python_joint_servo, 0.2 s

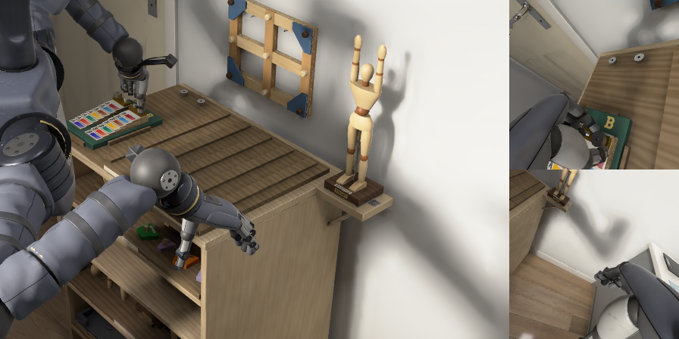R joints 107 108 -83 137 -83 74 -169, 341 -360 257, 0 0 -100, 94 34 0, 96, tips 15 -12 123, 21 106 124, 4 106 125, -13 107 122, -28 104 102. L joints 4 111 -38 131 48 -70 130, 323 517 78, 0 0 -100, -22 -97 0, 11, tips 15 -27 125, 15 -63 126, 7 -43 74, -10 -40 66, -21 -39 59. Torso joints 643. Base. Camera 126 -1453 1109, 21 82 -53, 97 -23 4
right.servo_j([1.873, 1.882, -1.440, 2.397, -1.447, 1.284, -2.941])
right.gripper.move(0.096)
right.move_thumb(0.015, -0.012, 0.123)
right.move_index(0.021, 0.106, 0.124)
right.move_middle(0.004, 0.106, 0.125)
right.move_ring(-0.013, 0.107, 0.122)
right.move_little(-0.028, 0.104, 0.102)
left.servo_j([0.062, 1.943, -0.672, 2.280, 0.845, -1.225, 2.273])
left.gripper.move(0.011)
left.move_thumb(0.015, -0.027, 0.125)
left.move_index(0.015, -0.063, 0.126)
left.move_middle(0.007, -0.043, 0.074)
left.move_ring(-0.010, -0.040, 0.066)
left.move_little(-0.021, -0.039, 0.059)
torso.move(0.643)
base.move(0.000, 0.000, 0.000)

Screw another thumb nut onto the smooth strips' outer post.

right.servo_j([1.873, 1.882, -1.440, 2.397, -1.446, 1.284, -2.942])
left.servo_j([0.063, 1.947, -0.675, 2.284, 0.840, -1.220, 2.270])
left.gripper.move(0.000)
left.move_thumb(0.016, -0.043, 0.121)
left.move_index(0.017, -0.053, 0.122)
left.move_middle(0.007, -0.043, 0.072)
left.move_ring(-0.010, -0.040, 0.064)
